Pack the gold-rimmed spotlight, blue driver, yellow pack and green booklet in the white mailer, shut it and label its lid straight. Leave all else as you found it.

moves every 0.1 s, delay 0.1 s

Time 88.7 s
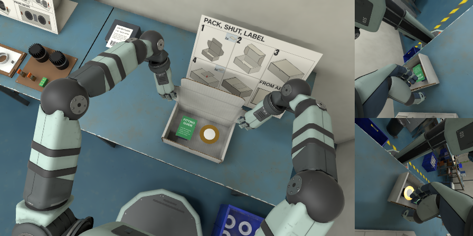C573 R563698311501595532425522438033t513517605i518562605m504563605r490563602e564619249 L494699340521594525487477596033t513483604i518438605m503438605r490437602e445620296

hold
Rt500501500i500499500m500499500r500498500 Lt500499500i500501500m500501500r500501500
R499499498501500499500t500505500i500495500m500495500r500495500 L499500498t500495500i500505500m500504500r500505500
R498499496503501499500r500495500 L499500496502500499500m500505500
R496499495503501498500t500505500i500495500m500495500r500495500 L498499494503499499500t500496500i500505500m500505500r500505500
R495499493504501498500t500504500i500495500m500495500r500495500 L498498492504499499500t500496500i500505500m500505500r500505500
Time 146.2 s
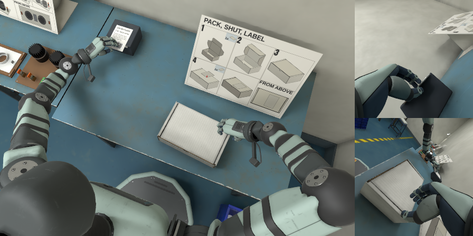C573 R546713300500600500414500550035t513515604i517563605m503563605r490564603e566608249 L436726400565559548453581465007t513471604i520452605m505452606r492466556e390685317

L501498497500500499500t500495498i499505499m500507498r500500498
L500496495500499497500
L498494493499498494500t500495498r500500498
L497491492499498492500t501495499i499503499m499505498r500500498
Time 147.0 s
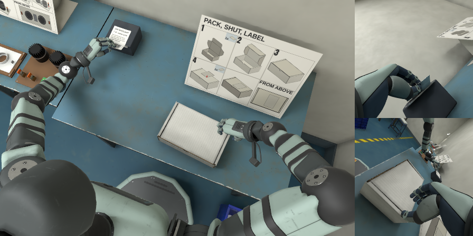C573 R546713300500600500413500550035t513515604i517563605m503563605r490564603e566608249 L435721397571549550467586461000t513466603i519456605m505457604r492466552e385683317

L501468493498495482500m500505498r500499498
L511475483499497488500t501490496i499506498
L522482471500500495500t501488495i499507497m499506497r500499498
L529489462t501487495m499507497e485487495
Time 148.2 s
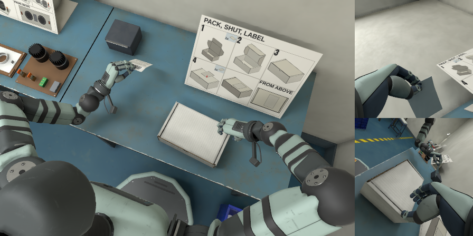C573 R546713300500600500413500550035t513515604i517563605m503563605r490564603e566608249 L462705361578533553490590458000t513466603i520457605m507458605r492464548e374676313

L532498460501501500500e511526494
L532498460t501483492i498508496m497509494r500499499e514530492
L532498460e516533488
L532498459501501499500e518534486
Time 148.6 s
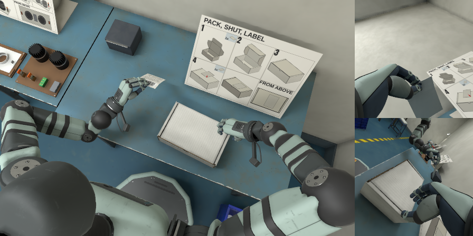C573 R546713300500600500413500550035t513515604i517563605m503563605r490564603e566608249 L475705344578533553489590459000t513466603i520457605m507458605r492464547e378687310

L532497460502502499500e522533486
L533498462502503499500e526529490
L534498463502503499500e528528488
L534498463502503499500e529527484
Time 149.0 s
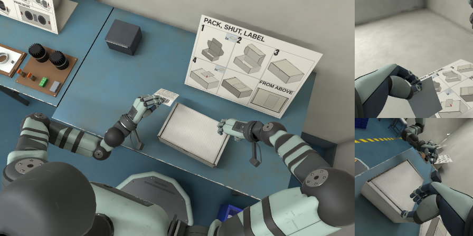C573 R546713300500600500413500550035t513515604i517563605m503563605r490564603e566608249 L489704327580532551489591461000t513465603i520457605m507458605r492463547e387700305

L535499463502503499500e532525484
L535499463502503499500e535522485
L534499463501503499500
L531500465501503499500
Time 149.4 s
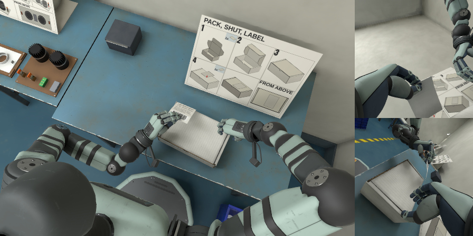C573 R546713300500600500414500550035t513515604i517563605m503563605r490564603e566608249 L504703312582529549488592464000t513465603i520457605m507458605r492463547e401711298

L526500470502503498500
L515500482
L505500493
hold
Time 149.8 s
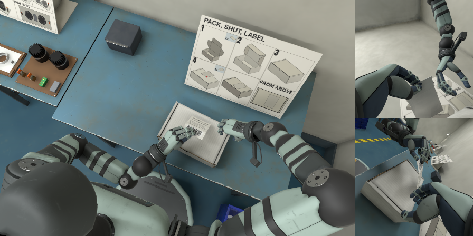C573 R546713300500600500414500550035t513515604i517563605m503563605r490564603e566608249 L515703300584527546489593466000t513465603i520457605m507458605r492463547e412716292

hold
hold
hold
L497500500
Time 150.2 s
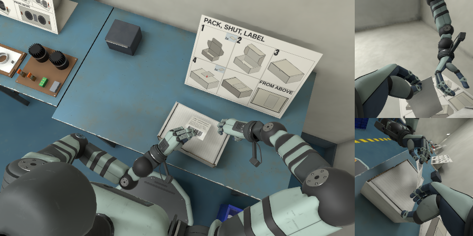C573 R546713300500600500413500550035t513515604i517563605m503563605r490564603e566608249 L515704300585527546489593466000t513465603i520457605m507458605r492463547e412716292

hold
hold
hold
R487499506 L497509499504500499500
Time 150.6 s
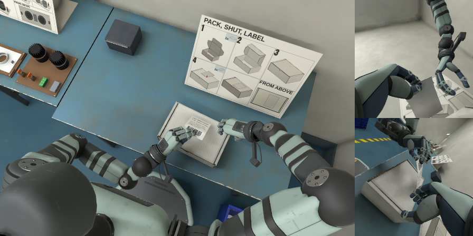C573 R546713300500600500413500550035t513515604i517563605m503563605r490564603e566608249 L514704300585527546489593466000t513465603i520457605m507458605r492463547e412716292

R475499513 L496517498507500498500
R469499517 L496520498506500498500e494506489
R469499518 L497518498504500499500e493508484
R472499516 L497518497501500500500t502484493m497510494
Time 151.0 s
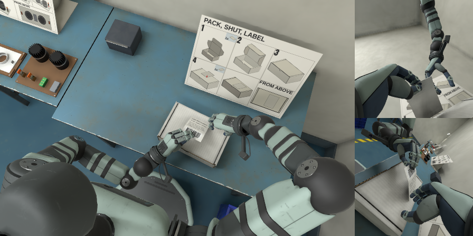C573 R537713305500600500413500550035t513515604i517563605m503563605r490564603e563608254 L513710300585522548491596473000t513465603i520457605m507458605r492463547e411717290

R475498513 L498516497499500501500
R485499507 L499509498498500501500
L500503499
hold
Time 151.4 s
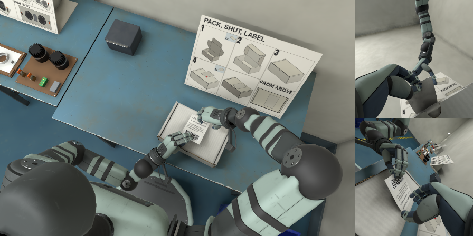C573 R529713310500600500414500550035t513515604i517563605m503563605r490564603e559608259 L513716299585523548490595472000t513465603i520457605m507458605r492463547e409719286

R499499499
L499499499
hold
hold
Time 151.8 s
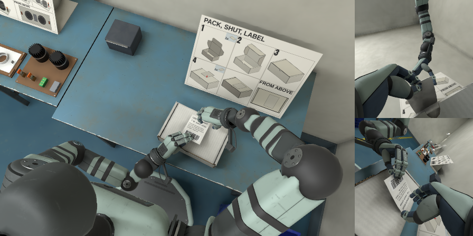C573 R529713310500600500414500550035t513515604i517563605m503563605r490564603e559608259 L513716299585523548490595472000t513465603i520457605m506458605r492463547e409719286

R498498500
hold
hold
hold
R486510503 L498505498499500501500
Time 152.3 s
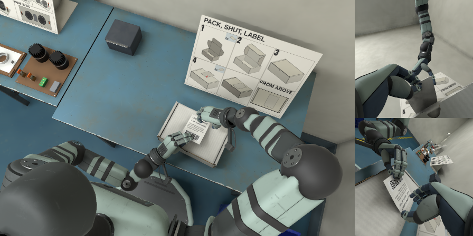C573 R529713310500600500413500550035t513515604i517563605m503563605r490564603e559608259 L513716299585523548490595472000t513465603i520457605m506458605r492463547e409719286

R474520506 L498510497497500501500
R478522506 L498512497496500501500
R490517503 L498509497496500502500
R498513500 L498506497
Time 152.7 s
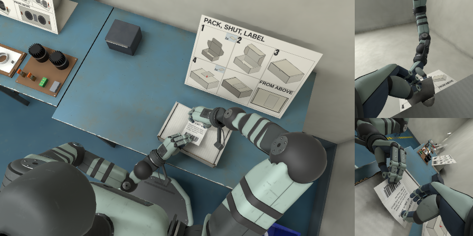C573 R522720313500600500413500550035t513515604i517563605m503563605r490564603e556612265 L512720298584526547489594468000t513465603i520457605m506458605r492463547e409720285

R500510498 L499502498499500501500
R500503499
R499497497
R495491491
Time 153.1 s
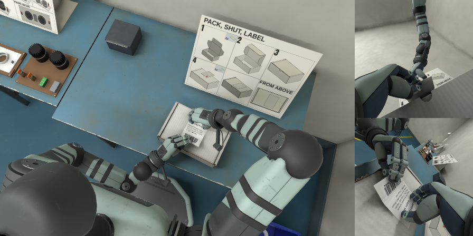C573 R522723313500600500413500550035t513515604i517563605m503563605r490564603e556615268 L512721298584529546487593466000t513465603i520457605m506458605r492463547e409720284

R492488484 L499499499499500500500
R490494481 L500500499498500501500
R491504483 L500500500497500502500
R495510490 L500500501495500502500
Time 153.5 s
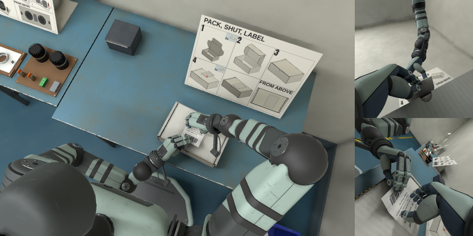C573 R519720307500600500414500550035t513515604i517563605m503563605r490564603e556612265 L512721297584530546486592464000t513465603i520457605m506458605r492463547e409720284

R498511497 L500500502494500502500
R500507500 L500500501496500502500
Rt499501500
hold
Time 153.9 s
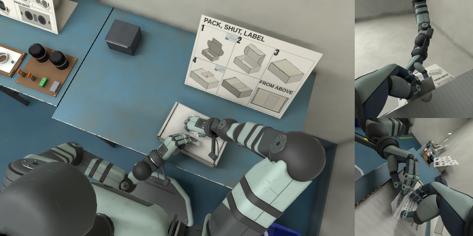C573 R518723305500600500413500550036t514515604i518563605m503563605r490564603e556614266 L513722298583536544483589459000t514466603i520457605m506459604r492463547e408720285

R500502499
Rt498501500
hold
Ri500499500 Lt501487495i499506498m498507496
R500503499 Lt500496499i500502500m499502499
R500504499t497502501 Lt500501500i499500500m501500500
Li499499500m501499500
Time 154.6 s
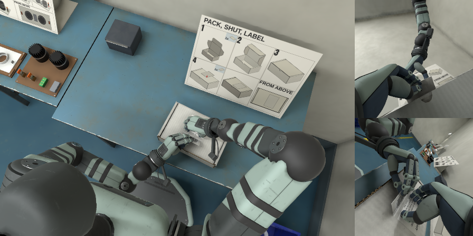C573 R518723305500600500413500550036t514515604i517563605m503563605r490564603e556614266 L513721298583536544483590459000t513467604i521457605m505459605r492463547e408720285

Lt500500499i500499499
Rt498502500 Li500498500m500498500
R500505500i500501500 L499500499t501501500i500496500m500497500
L498500498t501506500i500492500m500491500r500501502
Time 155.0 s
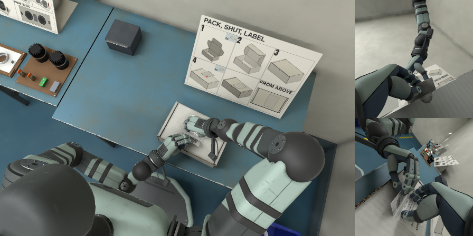C573 R518723305501600500413501550035t513515605i517563605m503563605r490564603e556613267 L512721298583535544483590459000t513469604i520456605m506458605r492463547e408720285

L498500497t500509500i500492500m500490500r500502505
Rt498502499 L497500494t500509500r500502505
L496499492t500506500m499496500r500501505
L494500489m499499500r500501504
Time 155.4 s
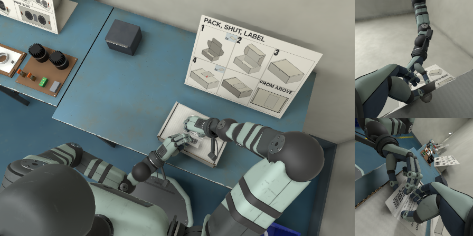C573 R518723305501600500413501550035t513515605i518563605m503563605r490564603e556614267 L512721297583535544484590459017t512477604i520447605m506448604r492465551e408720284

R501503500 L492500487m499499501e492502492
R500497499t497502500m500501501 L484497484t503503500
R499491497t496501500i500499500 L475494484r500500501
R493488487t499500500 L465491496
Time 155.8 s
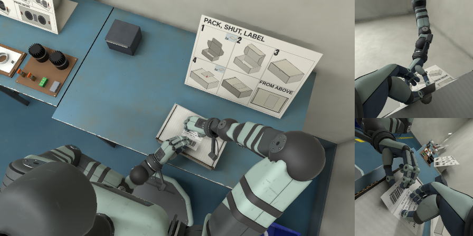C573 R518723305500600500413500550034t512517604i518564605m503563605r490564603e556613266 L509721293583536544483590459020t512479604i520447605m505446605r492466555e405720282

R489491479t501499500 L459490508t501500500
R488500478t502498500 L461491514t500499500
R491508483 L468493514t499498500
R495511490 L482497509t498497500
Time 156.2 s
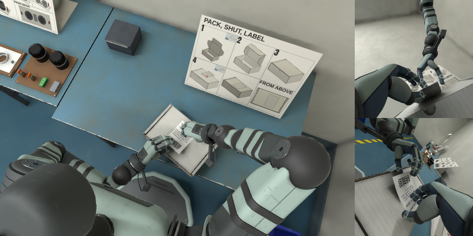C573 R514720299500600500414500550034t512516604i518563605m503564606r490564603e556610264 L494717295583536544483589459022t515481604i520446605m505446605r492466555e392715286

R498510495 Lt497497500
R499507497 Lt497496500
hold
R501505498 L499498499t499494500
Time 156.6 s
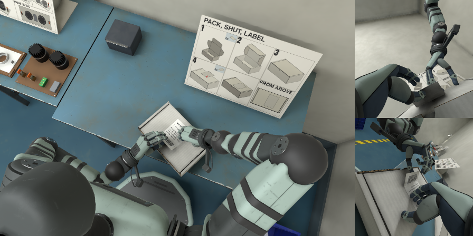C573 R513723296499600501413499550035t512515604i518563605m503563605r490564603e556612265 L490716297583536544483590459022t513481605i520446605m505446605r492466555e387713288

Rt501500501 Lt500494499
Ri500501500 Lt500494499
Lt500494498
Rm500499500 L498500499t500494498e497500497
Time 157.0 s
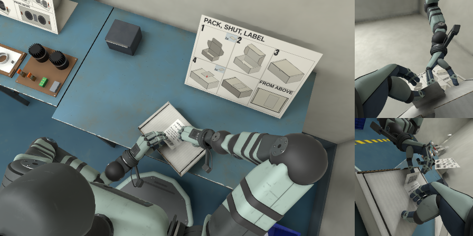C573 R513723296500600501413500550035t512516604i518563605m503564605r490564603e556612265 L490716297583536544483590459021t512479605i520446605m505446605r492466555e388713288

L496503496t500494498e494501493
L493507494e492501490
L491506492t500494499e491500490
Rt501500500 L490503492e490499490
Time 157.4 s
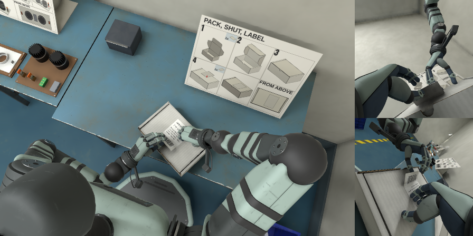C573 R513723296500600500413500550035t512516605i518563605m503564605r490564603e556612265 L489718296583535544483590459019t513477604i520446605m505446605r492466555e386713285

L490501491t500499500e490498492
Rt502500500 L491500492t500502501
L492500492
L492500492
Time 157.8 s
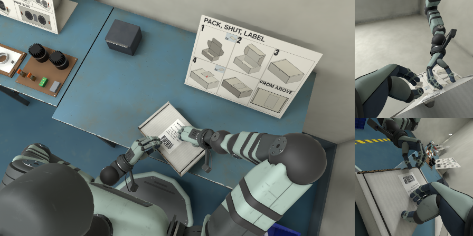C573 R513723296500600500413500550035t512515604i518564605m503563605r490564603e556612265 L484719293583535544483590459015t512474604i520446605m505446605r492466555e382712282

hold
Rt502500501 L498500498
hold
hold
hold
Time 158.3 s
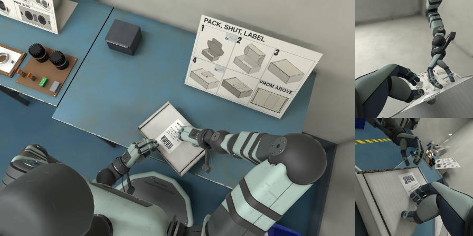C573 R513723296501600500413500550035t512516605i518564605m503563605r490564603e556612265 L482719291583536544483590459017t512475605i520446605m505446605r492466555e380712281

hold
L502500499
hold
Rt503500500m501500500
hold
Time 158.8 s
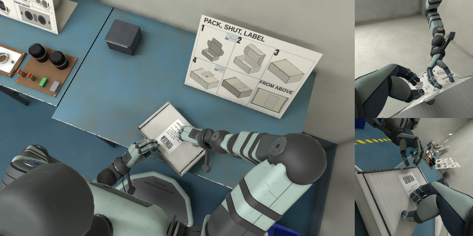C573 R513723296501600500413500550035t513516605i518564605m504563605r490564603e556612265 L483719291583535543483590459017t512475605i520446605m505446605r492466555e380712281

hold
L484497511501505506500
L469496523502509512500
Rt502499500 L463498529503511515500
Rm499500500 L467501527503512515500
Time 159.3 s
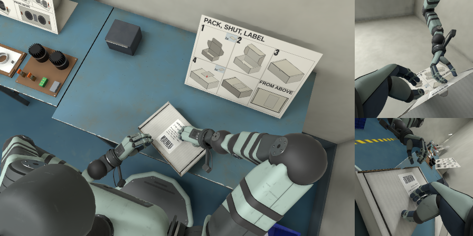C573 R513723296501600500413500550034t513516604i518564605m504563605r490564603e556612265 L475718298582544538470588462017t512475605i520446605m505446605r492466555e372703288

Ri500499500 L472503525503513515500
L477505525502514514500
Rt502500501 L481507525502515513500
L486509524502516512500
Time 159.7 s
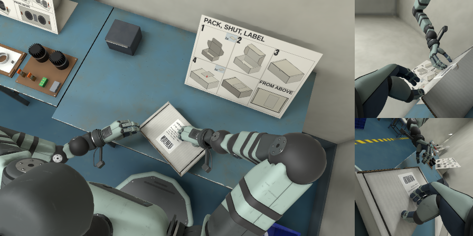C573 R513723296501600500413500550035t513515604i518563605m503563605r490564603e556612265 L463720309577559525447581474017t512475605i520446605m505446605r492466555e358679295

L491511523502516510500
L496513521501517509500
L500515518501518508500e507499511
L503517516501518506500e512507514
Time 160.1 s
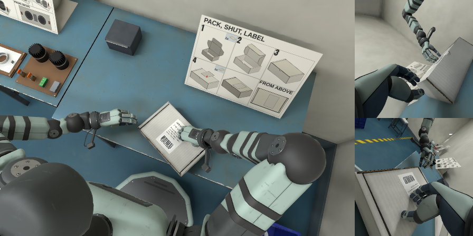C573 R513723296501600500413501550035t512515605i518563605m503563605r490564603e556612265 L459726318572569508432573490017t512475605i520446605m505446605r492466555e356669297

Ri500501500 L506517512501519505500
L509515509501518504500
L512511503501516503500
R502504498 L514508497501512503500
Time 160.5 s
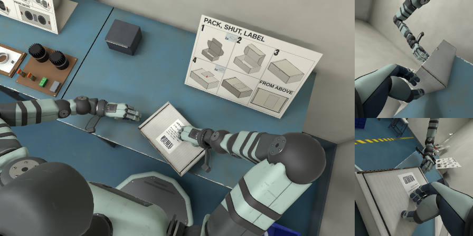C573 R513723296501600500413501550035t512515605i518563605m503563605r490564603e556612265 L462733322568573491428568509017t512475605i520446605m505446605r492466555e362672304

R507504500500497501500 L515504493501504502500
R513503504500494501500 L513501490500496501500
R518503507500492501500m500501501 L512499489500491500500
R520503509500490500500t498497500 L513499490500490500500
